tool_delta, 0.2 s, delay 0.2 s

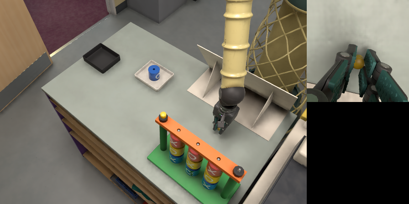R 246 997 570, 0 100 0, -75 0 66, 15. Camera 1045, -3 82 57, 100 3 0

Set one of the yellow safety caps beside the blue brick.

R498502528500501500518
